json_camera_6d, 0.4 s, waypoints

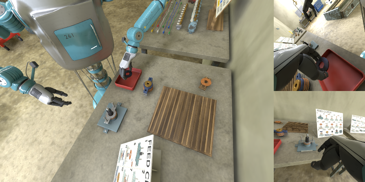R -339 38 595, 48 21 85, 60 63 -50, 26, tips 15 18 124, 15 75 125, 7 44 74. L -58 -109 753, 9 55 83, 51 -74 44, 51, tips 15 -14 124, 21 -80 125, 4 -80 125. Base. Camera 638, -9 -55 -83
{"right": {"position": [-0.339, 0.038, 0.595], "rotation": [0.638, -0.749, -0.177, 0.598, 0.627, -0.499], "gripper": 0.026, "thumb": [0.015, 0.018, 0.124], "index": [0.015, 0.075, 0.125], "middle": [0.007, 0.044, 0.074]}, "left": {"position": [-0.058, -0.109, 0.753], "rotation": [-0.854, -0.386, 0.348, 0.513, -0.738, 0.438], "gripper": 0.051, "thumb": [0.015, -0.014, 0.124], "index": [0.021, -0.080, 0.125], "middle": [0.004, -0.080, 0.125]}, "base": [0.000, 0.000, 0.000]}

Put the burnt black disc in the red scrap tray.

{"right": {"position": [-0.339, 0.038, 0.595], "rotation": [0.638, -0.749, -0.177, 0.598, 0.627, -0.499], "gripper": 0.026, "thumb": [0.015, 0.018, 0.124], "index": [0.015, 0.075, 0.125], "middle": [0.007, 0.044, 0.074]}, "left": {"position": [-0.054, -0.090, 0.782], "rotation": [-0.854, -0.386, 0.348, 0.512, -0.739, 0.438], "gripper": 0.036, "thumb": [0.016, -0.036, 0.120], "index": [0.020, -0.066, 0.123], "middle": [0.004, -0.071, 0.123]}, "base": [0.000, 0.000, 0.000]}
